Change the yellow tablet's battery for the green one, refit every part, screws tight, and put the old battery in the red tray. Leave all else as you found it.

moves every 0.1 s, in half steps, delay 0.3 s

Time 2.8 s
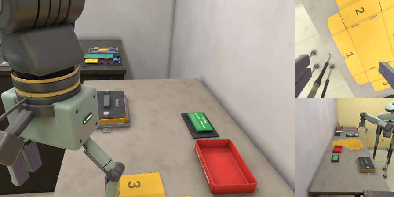C528 R474562305500600500596500471120e400532348

hold
R500494500
R500480500e500482500
R500464500e500464500
R500454500e500454500
R500454500e500454500
R500460500e500458500
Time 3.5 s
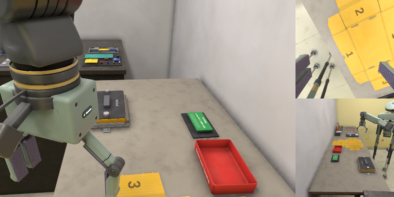C528 R474559305500600500596500471120e401530348

R500474500e498468502
hold
hold
hold
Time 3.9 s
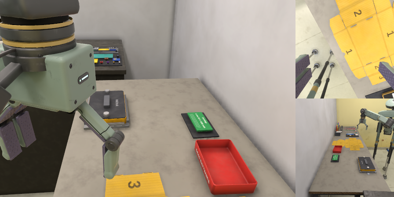C528 R474550305500600500596500471120e401520347

hold
hold
R500498500
B501502498
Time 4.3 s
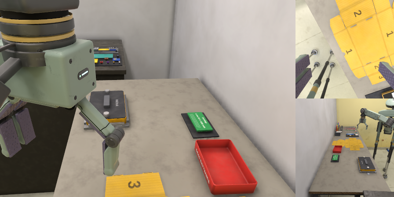C528 R474549305500600500596500471120e400518348

B503505495
B506508491
B508511488
B510514484
B512517481
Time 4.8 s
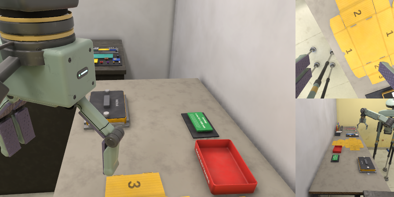C528 R474549305500600500595500470120e401518348

B514520478
B516522476
B518525472
B520527469
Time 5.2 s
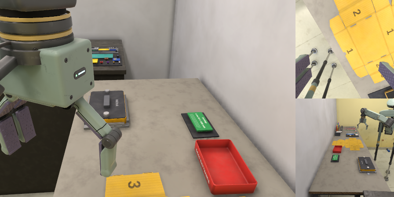C528 R473549305500600500594500466120e402518352

B521529467
B523532464
B524534463
B526535460
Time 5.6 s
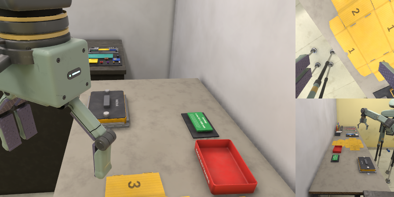C528 R472549306500600500591500458120e405518358

B527537458
B529539455
B530541454
B531541454
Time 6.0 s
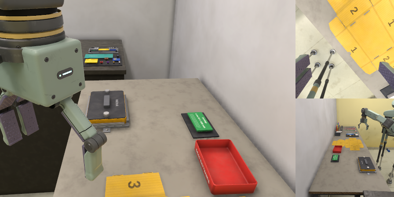C528 R471549306500600500586500448120e410518366

B531541453
B532543451
B532543451
B533543451
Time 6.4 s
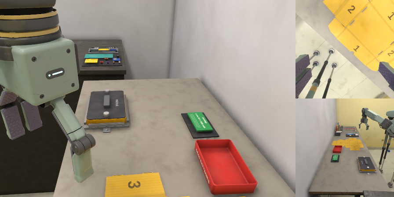C528 R469549307500600500578500437120e417518374

B534545449
B534545449
B533544450
B533544450
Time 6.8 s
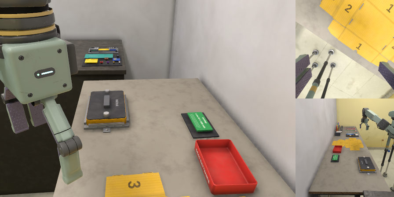C528 R468549308500600500567500426120e427518383

B532543452
B531542452
B531541453
B530540455
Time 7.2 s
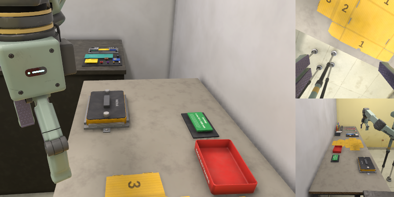C528 R467549310500600500555500417120e437518390

B530540455
B527537458
B526536459
B525534461
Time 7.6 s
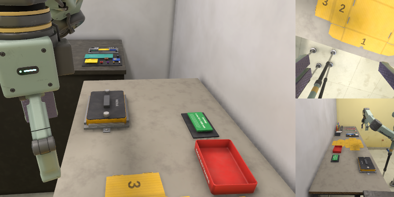C528 R466549312500600500543500410120e448518395

B524532464
B522530467
B520528469
B518525472
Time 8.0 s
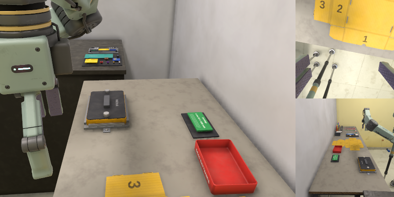C528 R465549313500600500531500405120e458518398

B516523474
B514520478
B512517481
B510514484
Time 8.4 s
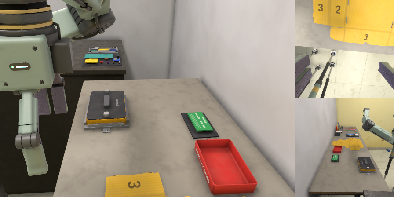C528 R465549315500600500522500403120e466518400

B508511487
B506509490
B504506494
hold
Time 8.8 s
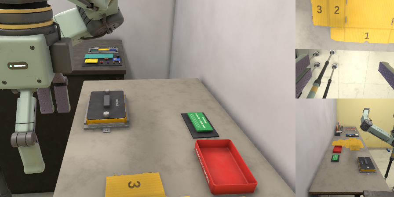C528 R465549315500600500517500401120e470518400

hold
hold
R499500516500502500460
R500500538500504500460
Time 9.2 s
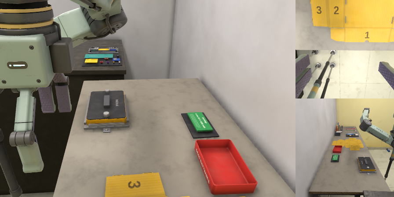C528 R465549316500600500514500401120e472518400

R499502571500508500460
R498504598500510500460
R497506616500512500460
R498508624500514502467e465514621
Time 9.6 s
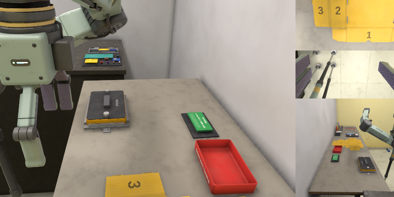C528 R465549319500600500513500401117e472519404

R498512626502514502500e446502626
R496512626502512500500e429500625
R496514626502514500500e417504623
R496516626502514502500e407508614
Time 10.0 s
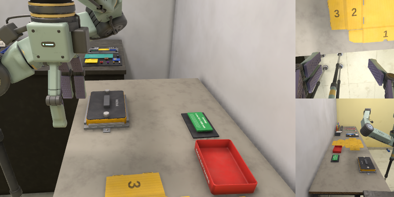C528 R465550343500600499504499400084e468524427

R496520626502514502500e388502607
R498522624502514502500e376500597
R496522626502514502500e374510585
R496524624502514502500e366506571
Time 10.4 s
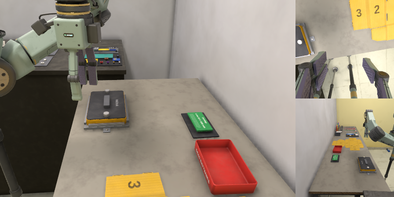C528 R464553370501600499494499400070e451525454

R498532626502514500500e361508557
R497534620502512500500e377518542
R498542614502512500500e392526532
R498546600502512500500e410528523
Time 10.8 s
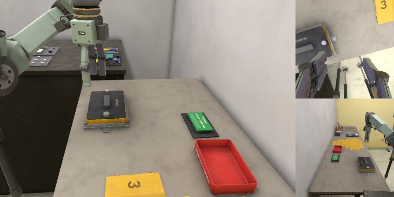C528 R463559397500600499484499401070e423527473

R498546575502510500500e440532516
R499538543502506500500
R501528518
R501516506500502500500
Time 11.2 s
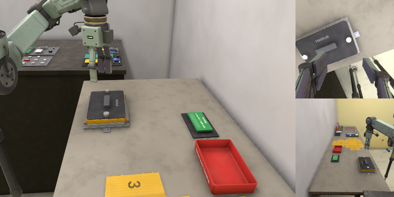C528 R463568421500600500475500403070e399533480

hold
R500502500
hold
hold
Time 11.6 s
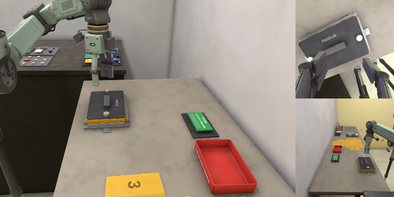C528 R462574427500600500471500404070e395538482

hold
R504502489500502500460
R508508476500508500460
R516526459500520500460
R518542448500530500464
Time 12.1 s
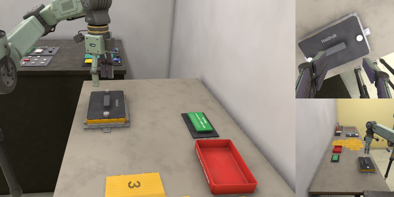C528 R463574427500600500471500404070e395538482

R516558451500532500500
R514564461500528500500e540526499
R508554476500518500500
R502540489500510500500
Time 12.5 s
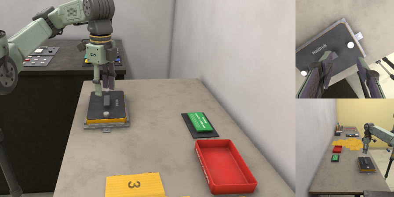C528 R466581418500600500456500410043e404540482

R500524498
R500512500
R500504500
R500502500
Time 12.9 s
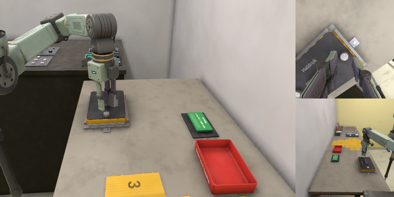C528 R467591414499600500445500416028e410545482

hold
hold
hold
R500508500
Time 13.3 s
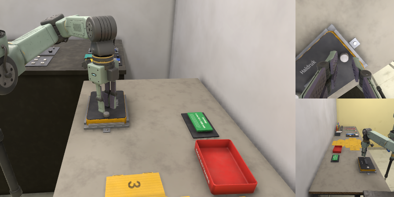C528 R467592414500600500445500416028e410546482

R500518500
R500524500
R500522500
R498516500
R500508502
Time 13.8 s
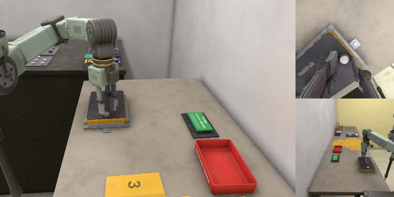C528 R467595414500600500446500416028e410547482

hold
R500500500
hold
hold
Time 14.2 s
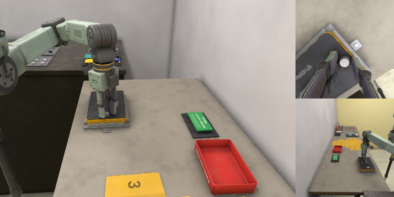C528 R467598414500600500446500416028e410549482

R500500500500500500481
hold
hold
hold
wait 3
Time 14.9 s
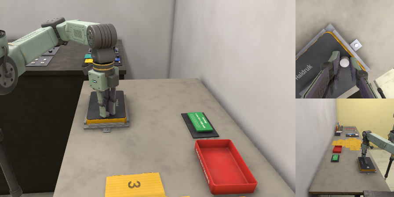C528 R467598414500600500446500416018e410549482

hold
R500500500500480500500
R500500500500444500500
R500500500500414500500
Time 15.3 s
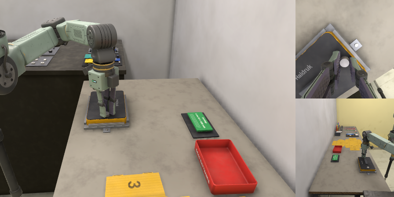C528 R467598414500600500445500416017e410549482

R500500500500396500500
R500500500500388500500
R500500500500388500500e487452492
R500500500500388500500
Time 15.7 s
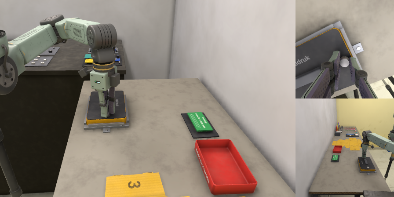C528 R467598414500600500479500402017e409546482

R500500500500386500500
R500500498500386500500
R500500498500388500500e492468491
R500500498500388500500e497488496
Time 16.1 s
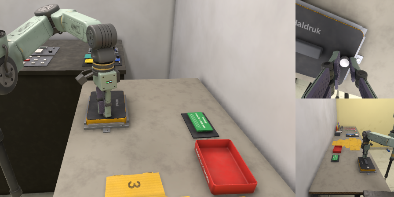C528 R467598414500600500557500418017e406536481

R500500500500388500500e500500500
R500500500500386500500e500504502
R500500498500386500500e500502502
R500500498500384500500e500504502
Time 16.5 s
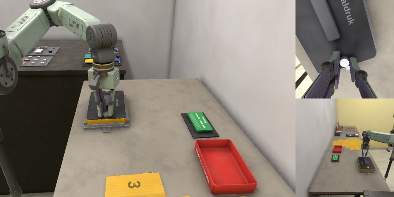C528 R467598414500600500599500488017e404530479

R500500498500386500500e500502502
R500500498500388500500e500504502
R500500500500386500500e497490496
R502500500500386500500e500500500
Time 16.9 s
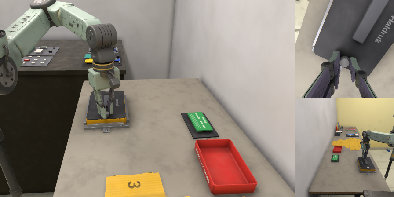C528 R467598414500600500575500566017e405530479

R502500500500386500500e500498500
R502500500500388500500e502506502
R502500500500388500500e500498500
R502500500500386500500e502506502
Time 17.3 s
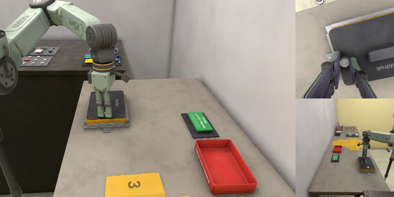C528 R467598414500600500501500600017e404530479

R502500500500386500500e500498500
R500500500500388500500e500506502
R500500500502388500500e502494498
R500500500500390500500
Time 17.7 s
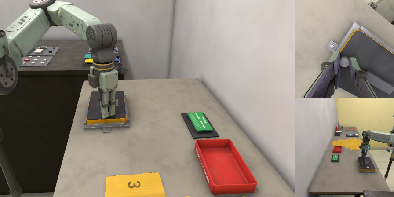C528 R467598414500600500426500567017e404530479

R500500500500402500500
R500500500500428500500
R500500500500466500500
hold
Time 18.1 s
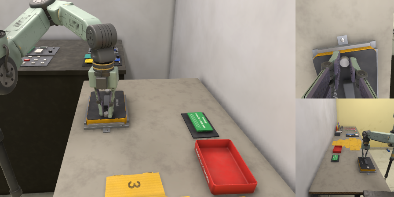C528 R467598414500600500400500491017e404528478

hold
R500500500502538500510
R500500500502578500509e510538515
R500500500500602500500
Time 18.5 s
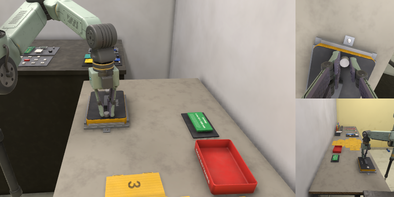C528 R467598414500600500408500460017e403523476

R500500500500610500500
R500500500500616500500
R500500500500614500500
R500500500500616500500e512548510
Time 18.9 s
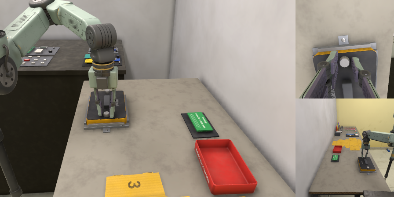C528 R467598414500600500400500506026e404530479

R500500500502618500500
R500500500502618500500
R500500500500616500500
R500500500500614500500e514542502
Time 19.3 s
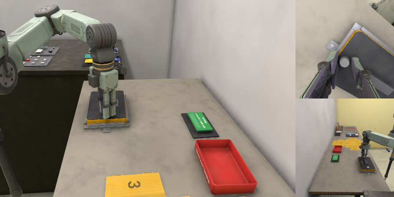C528 R467597414500600499440501580026e406540481

R500500500500618500500e508522501
R500502500500616500500e504502497
R500500500502616500500
R500500500500616500500e500492498
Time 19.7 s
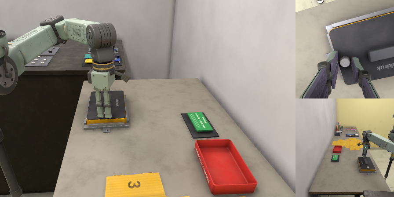C528 R467597414500600500522500597026e409549482

R500500500500616500500
R500500502500618500500e498498500
R500500500500618500500e498496500
R500500500502618500500
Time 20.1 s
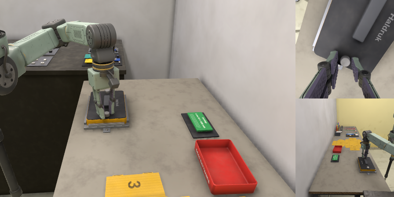C528 R467598414500600500589500546026e410549482

R500500498500616500500e500498500
R500500500500618500500e500496498
R500500502500616500500e498500500
R500500500500616500500e500494498
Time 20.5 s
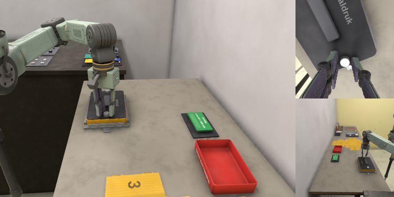C528 R467597414500600500593500463026e410550482

R500500500500618500500
R500500500500618500500
R500500500500616500500
R500500500502604500500
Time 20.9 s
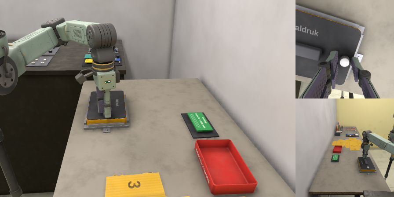C528 R467598414500600500531500405026e409549482

R500500500502586500489e506508499
R500500500500518500500e488462500
R500500500500446500500e482440499
R500500500500402500500
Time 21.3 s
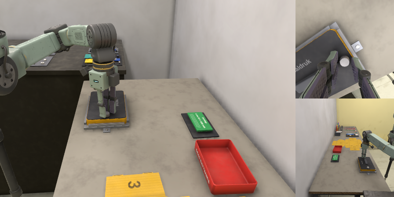C528 R467597414500600500450500413026e411556483

R500500500500388500500
R500500500500386500500
R500500500500384500500
R500500500500386500500
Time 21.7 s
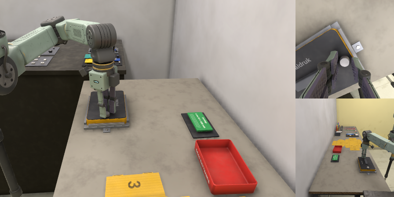C528 R467598414500600500472500404025e409547482

R500500500500382498496e489470496
R500500500500382498500
R500500500500382500500
R500500500498382500500
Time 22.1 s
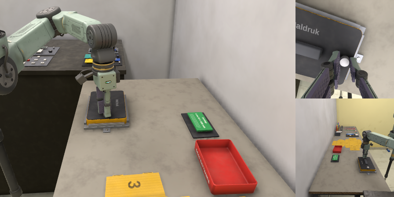C528 R467598414500600500553501415018e407538481

R498500500500380500500e490472491
R498500500500384500500e500504500
R500500500500384500500e500500500
R500500500500382500500e502500500
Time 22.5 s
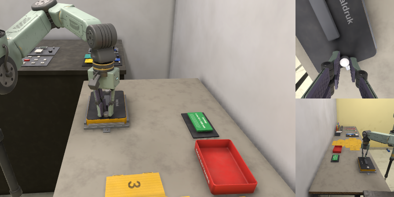C528 R467598414500600500599500487018e405531479

R500500500500384500500e498496500
R500500500500384500500e500504502
R500500500500384500500e498496500
R500500500500382500500e500504502
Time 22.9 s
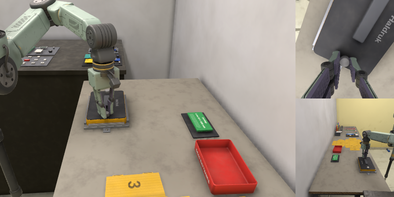C528 R467598414500600500574500567018e405530479

R500500500500384500500e498498500
R500500498500384498500e498504502
R500500498500384498500e498496498
R500500500500384500500e502502500
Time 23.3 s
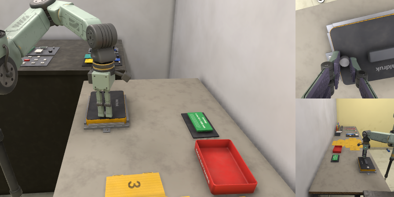C528 R467598414500600500497500600018e405530479

R500500500498382500500e500500498
R502500500498382500500e503512504
R502500500500384500500e500498500
R502500498500392500500
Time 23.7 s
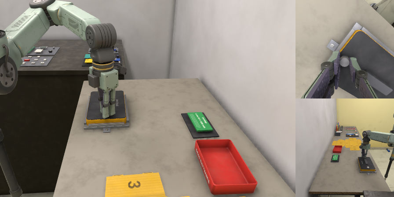C528 R467597414500600501422500563018e404530479

R500500500500408500500
R500500500500444498500
R500500500500480500500
hold
